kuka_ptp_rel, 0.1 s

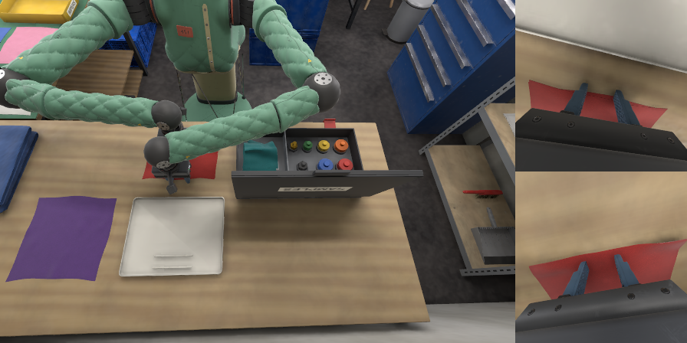R joints 91 35 -89 118 90 -91 82, 650 -31 14, 3 0 -100, -1 100 0, 48. L joints 97 25 -97 97 97 -85 -108, 767 -30 13, -2 0 -100, 1 -100 0, 48. Torso joints 438. Base. Camera 1109 208 825, -42 5 -91, 2 100 4

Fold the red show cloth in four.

; hold
